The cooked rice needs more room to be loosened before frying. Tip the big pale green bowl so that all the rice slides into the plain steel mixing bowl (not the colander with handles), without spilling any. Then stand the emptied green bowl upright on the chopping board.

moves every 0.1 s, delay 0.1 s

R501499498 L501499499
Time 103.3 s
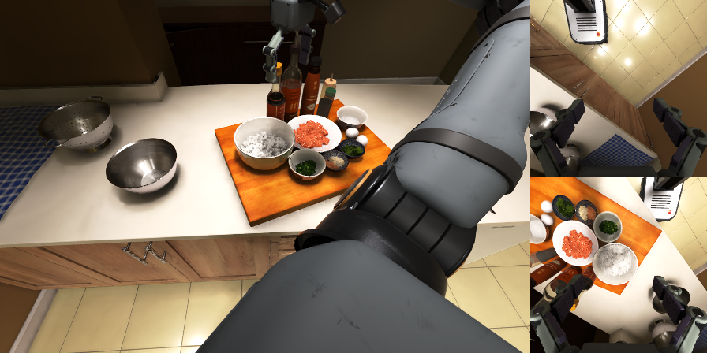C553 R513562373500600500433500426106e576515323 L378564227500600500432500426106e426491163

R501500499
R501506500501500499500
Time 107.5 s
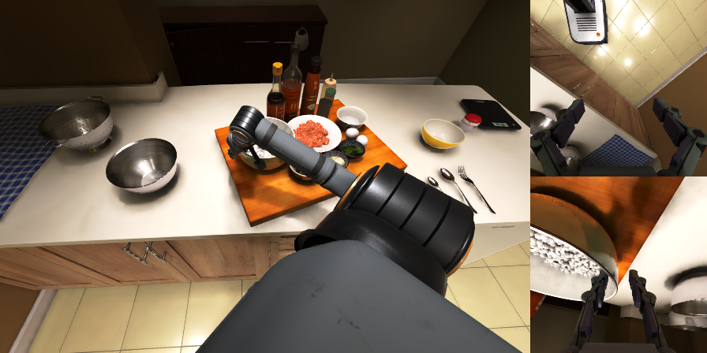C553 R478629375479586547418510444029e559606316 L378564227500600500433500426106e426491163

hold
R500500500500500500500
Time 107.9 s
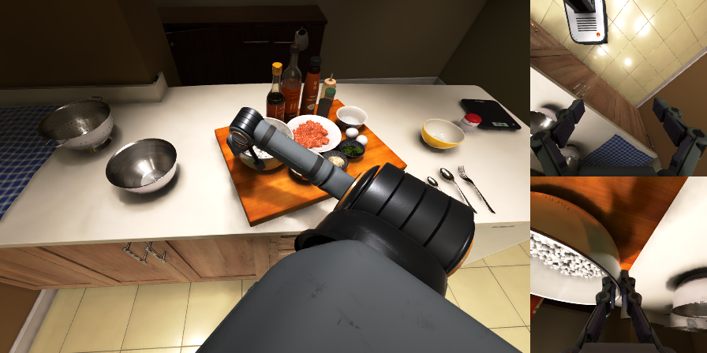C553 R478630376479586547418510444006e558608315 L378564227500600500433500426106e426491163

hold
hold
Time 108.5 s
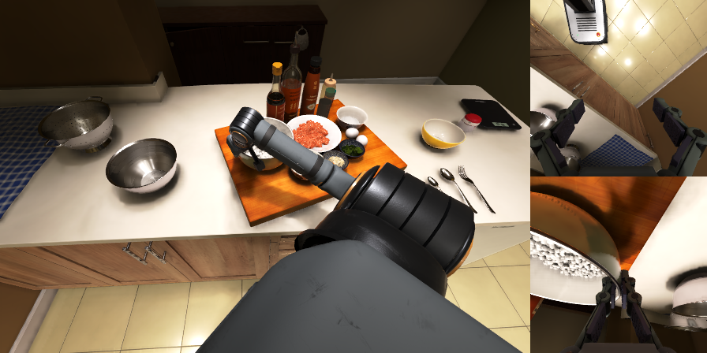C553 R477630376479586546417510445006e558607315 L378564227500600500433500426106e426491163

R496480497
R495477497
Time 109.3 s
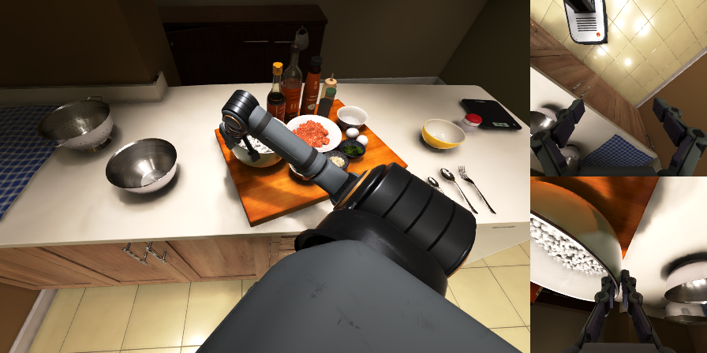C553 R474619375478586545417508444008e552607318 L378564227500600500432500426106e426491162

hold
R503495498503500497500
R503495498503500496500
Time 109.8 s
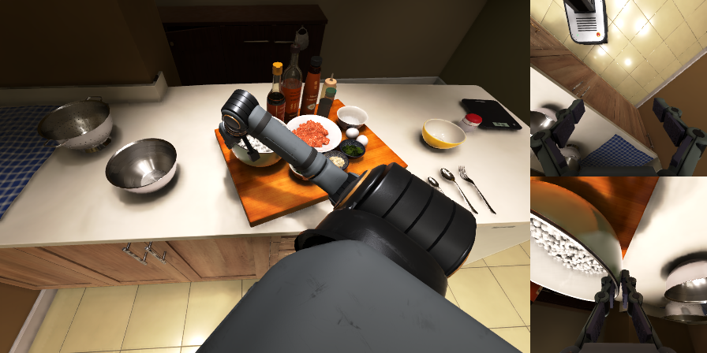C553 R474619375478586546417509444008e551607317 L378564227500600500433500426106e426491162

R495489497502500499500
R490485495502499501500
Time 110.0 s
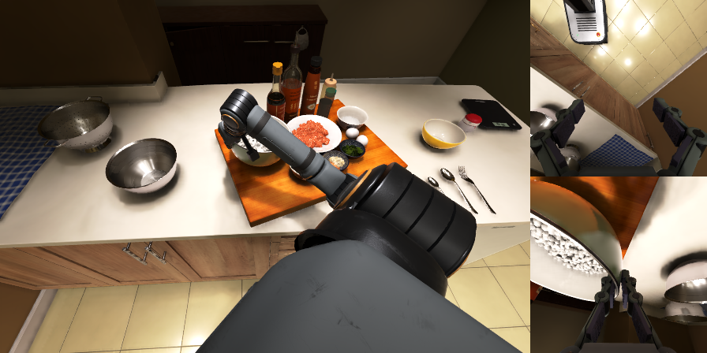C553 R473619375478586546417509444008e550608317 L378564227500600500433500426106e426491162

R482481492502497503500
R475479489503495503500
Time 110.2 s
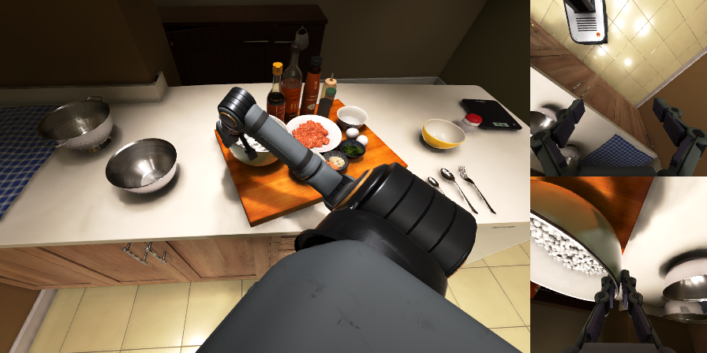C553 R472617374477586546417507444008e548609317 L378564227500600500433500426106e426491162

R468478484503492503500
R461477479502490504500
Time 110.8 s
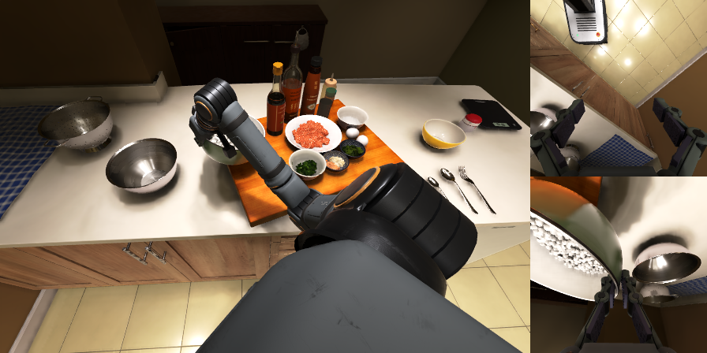C553 R452607366461583540427499432008e525615310 L378564227500600500432500426106e426491162

R459478471499485506500
R460479471499485506500
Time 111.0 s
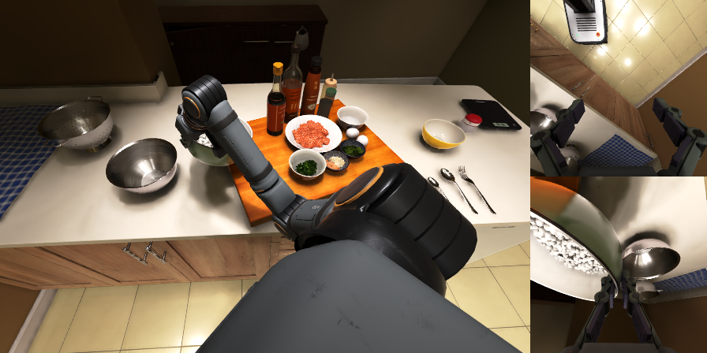C553 R444604361454582535433495426008e517615307 L378564227500600500433500426106e427491162

R460479471498485506500
R461479471497485506500
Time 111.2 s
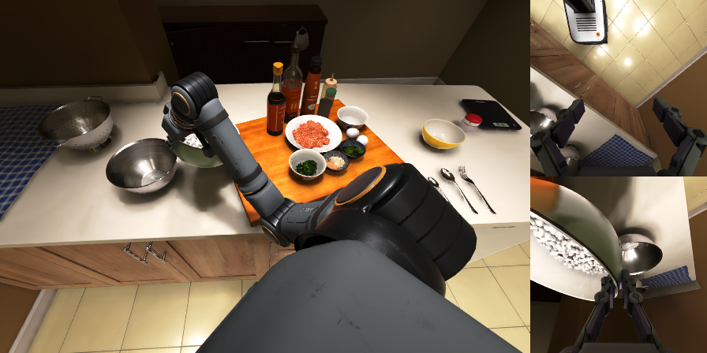C553 R437601356448580529441491420008e510614304 L378564227500600500433500426106e427491162

R461479471497485507500
R462480472497485507500
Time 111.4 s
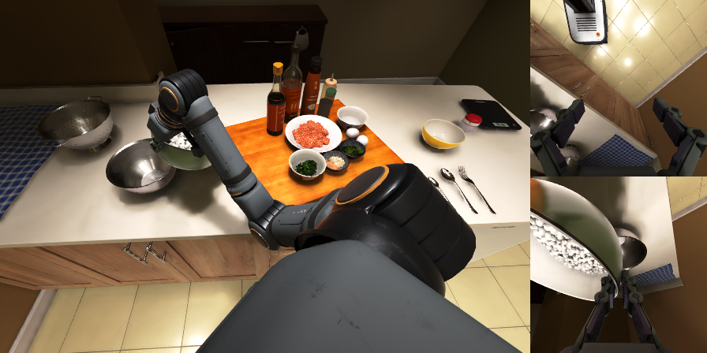C553 R429598351442579521449485415008e504613302 L378564227500600500433500426106e427491162

R462480472496485507500
R463480473496486506500
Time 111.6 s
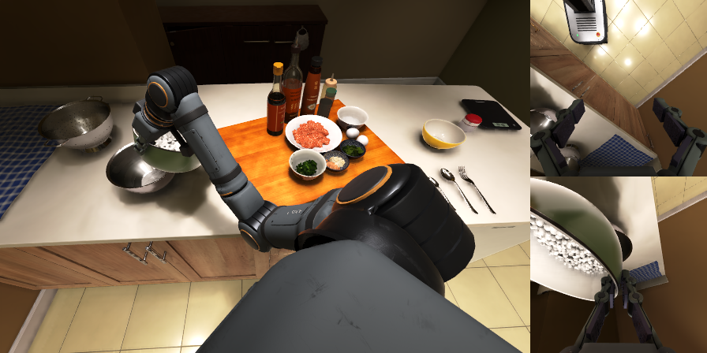C553 R422596346437576513458480411008e499611300 L379564227500600500433500426106e427491162

R463481473496486506500
R464482474495487506500
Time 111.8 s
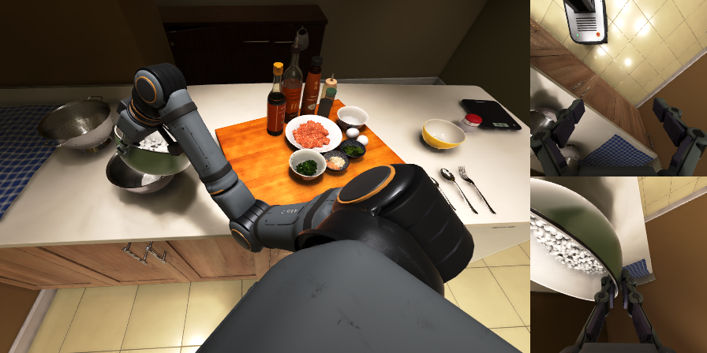C553 R415593341433574503467475409008e494608300 L379564227500600500433500426106e427491162

R464483475494487507500
R465483476494488507500
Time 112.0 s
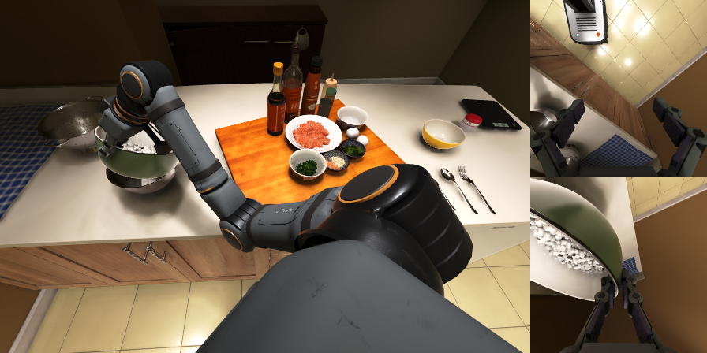C553 R408590337431572495476470408008e490605299 L379564227500600500433500426106e427491162

R466484477494489507500
R468484478493491507500
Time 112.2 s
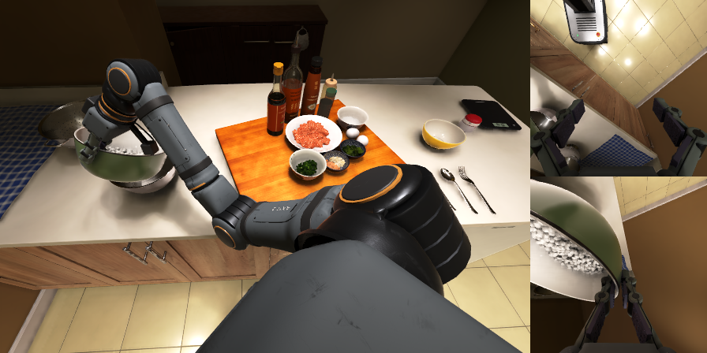C553 R401588333429568485485465408008e487603299 L379565227500600500432500426106e427491162

R472486480493494506500
R478487483493496506500
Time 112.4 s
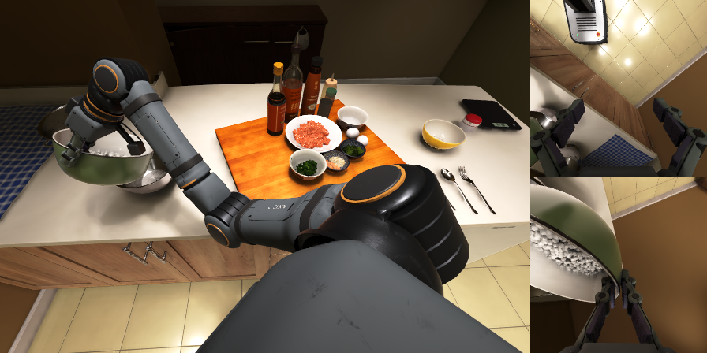C553 R394586329427565477492459409007e484600299 L379565227500600500433500426106e427491162

R485489488495498504500
R491492492497499504500
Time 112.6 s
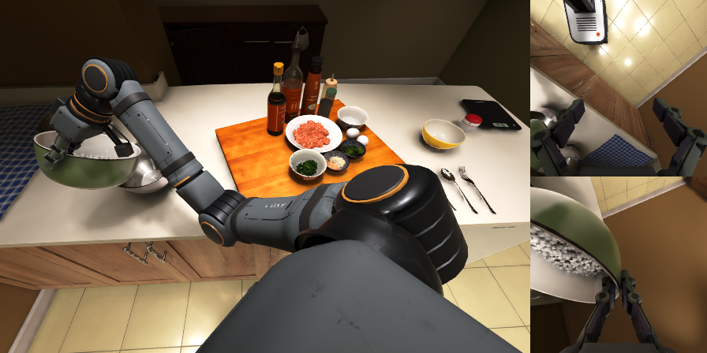C553 R389585325426561471497454411006e482598299 L379565227500600500433500426106e427491162

R496493496
hold
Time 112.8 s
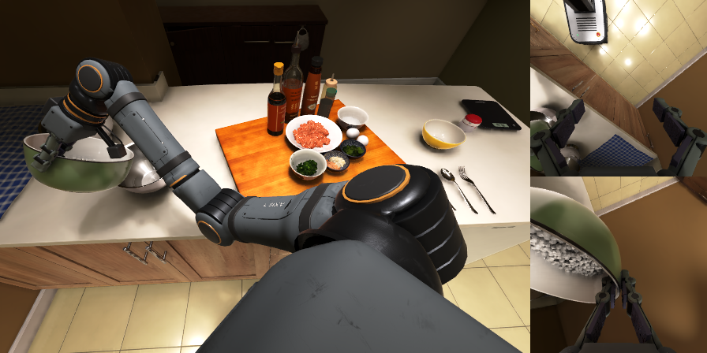C553 R387584324426559468498451413006e481597299 L379565227500600500433500426106e427491162

hold
R504496500501500502500
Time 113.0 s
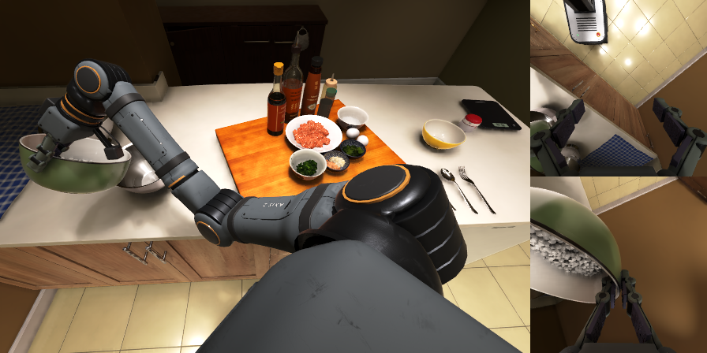C553 R386583323425558468499450413006e481597299 L379564227500600500432500426106e427491162

hold
R503496500502500503500
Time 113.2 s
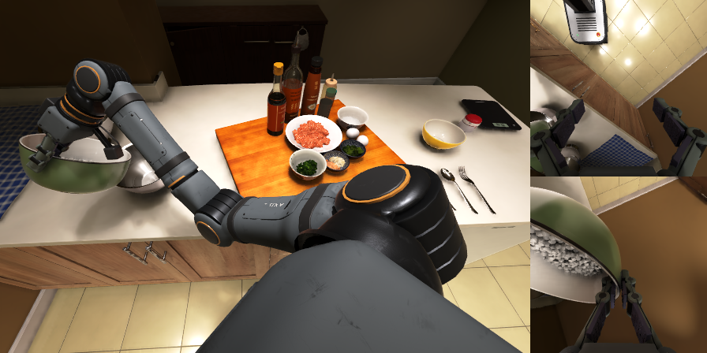C553 R386583323425558468499450413006e481597299 L379564227500600500432500426106e427491162

R503496500
hold
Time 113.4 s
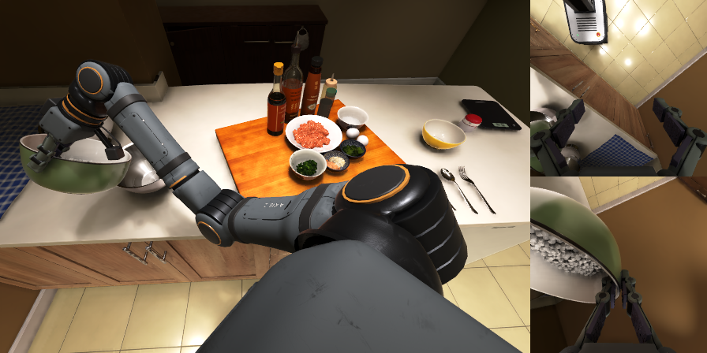C553 R386583323424557468499450413006e481597299 L379565227500600500432500426106e427491162

hold
hold
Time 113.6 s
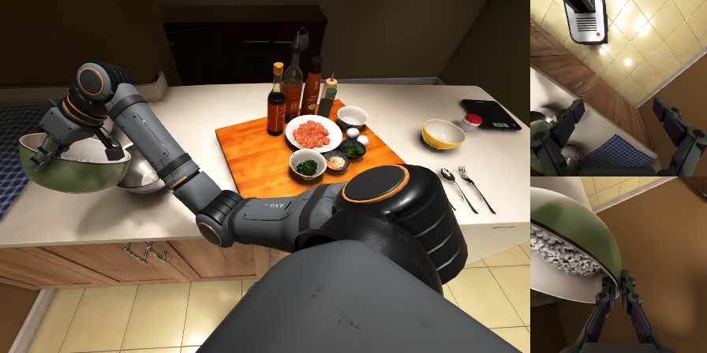C553 R386583323424556468500450413006e481597298 L379565227500600500432500426106e427491162

hold
R503496500502500502500
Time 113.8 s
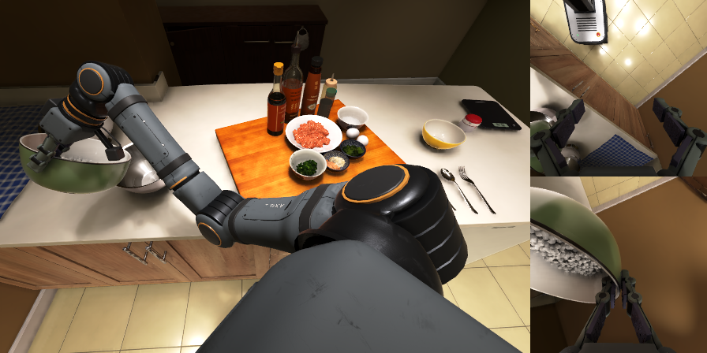C553 R386583323424557468500450413006e481597298 L379565227500600500433500426106e427491162

hold
R503495501500500503500
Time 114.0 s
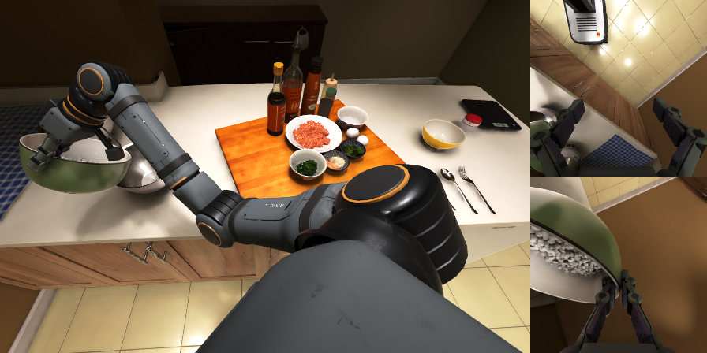C553 R386583323424556468500450413006e481597298 L379565227500600500432500426106e427491162

R504493503498501503500
R505492506494501505500
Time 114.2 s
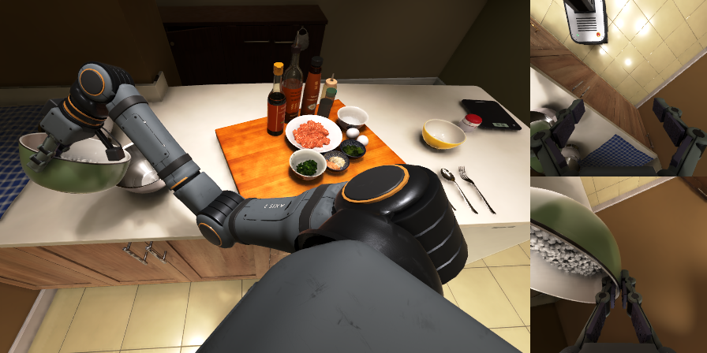C553 R386583323423556468500450413006e481598298 L379565227500600500432500426106e427491162

R506490509492502506500
R506490512489502508500
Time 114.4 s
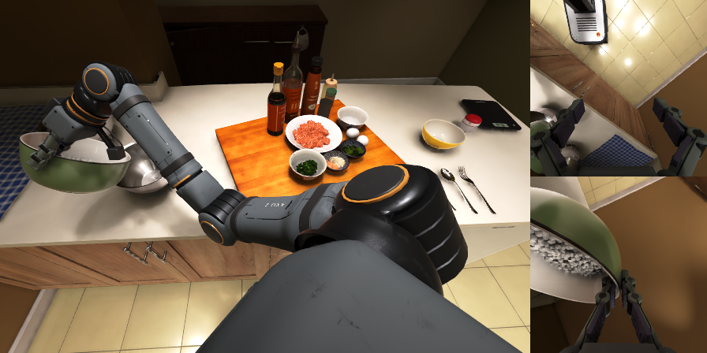C553 R386583324422553466501447415006e482598300 L379565227500600500432500426106e427491162

R506490513487503508500
R507491514486502509500
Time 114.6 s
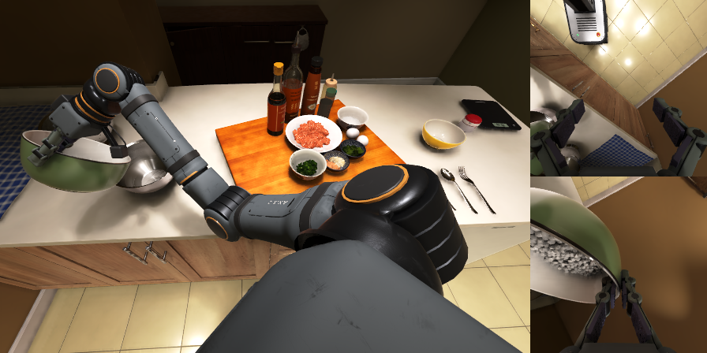C553 R387581326420547463502440420006e485599303 L379565227500600500432500426106e427491162

R508491514486502509500
R508491514487502509500
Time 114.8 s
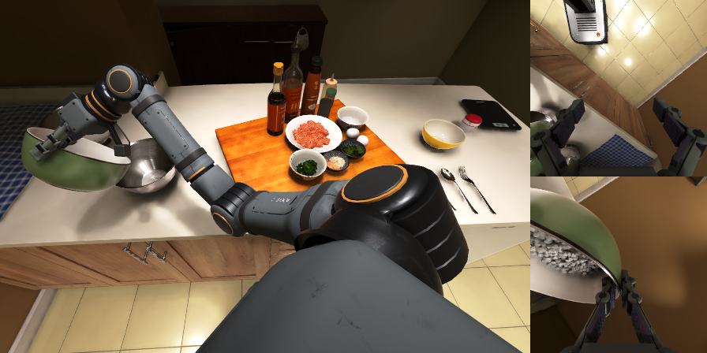C553 R387580328417539460504433426006e487600305 L379565227500600500432500426106e427491162

R508491514487502508500
R508491514488503508500
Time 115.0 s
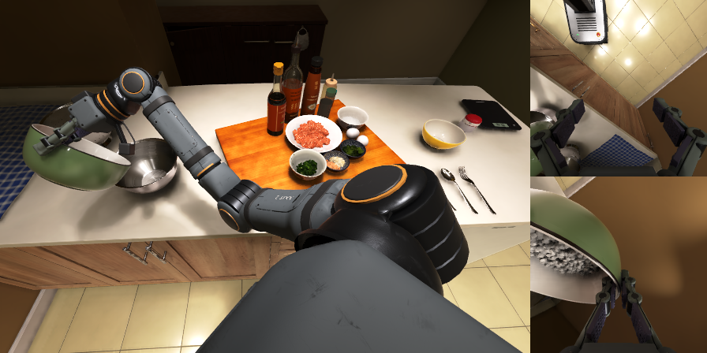C553 R388580331415531458507427432006e490601308 L379565227501600500432500426106e427491162

R509492514489503508500
R509493513490503508500
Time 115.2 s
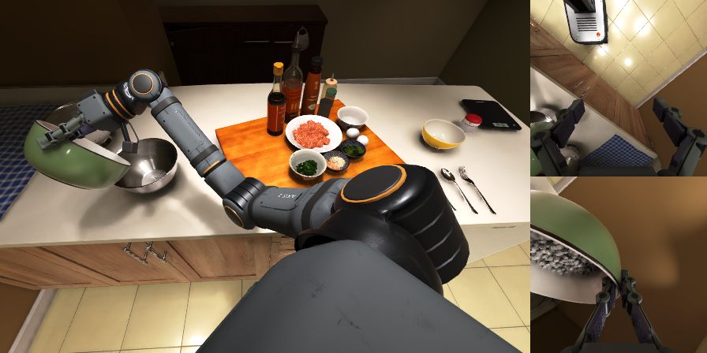C553 R389579334413524456509422439006e493601310 L379564227500600500432500426106e427491162

R509493513490502508500
R509493512490502507500
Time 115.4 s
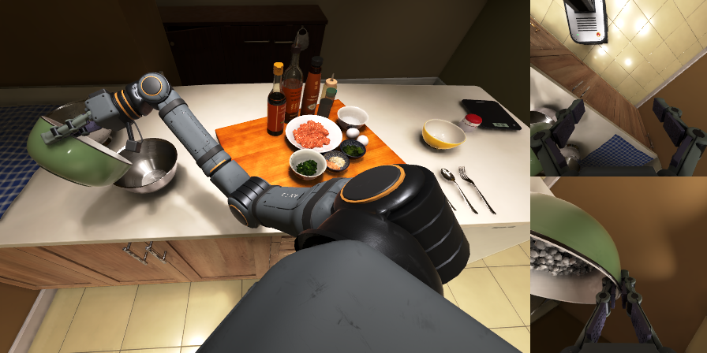C553 R390578336412518457511418444006e495602311 L379564227500600500432500426106e427491162

R509493513491502507500
R509492512491502507500
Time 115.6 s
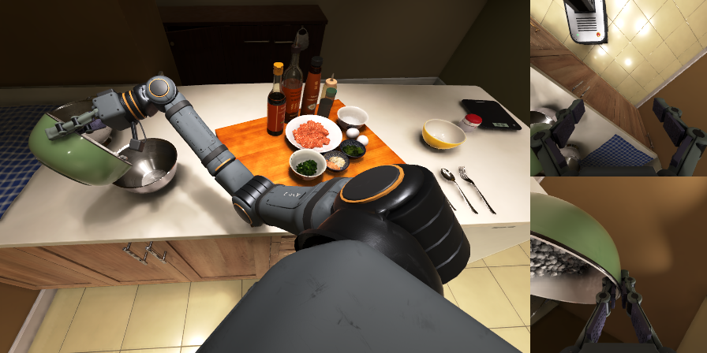C553 R391577339411511457514415449006e497603312 L379564227500600500432500426106e427491162

R509492513491502508500
R510493513491502508500
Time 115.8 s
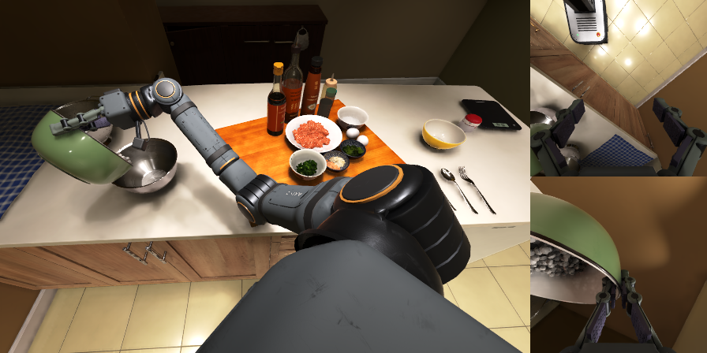C553 R392577341410506457516413454006e499603313 L379564227500600500432500426106e427491162

R510494513491502508500
R510495513490502507500
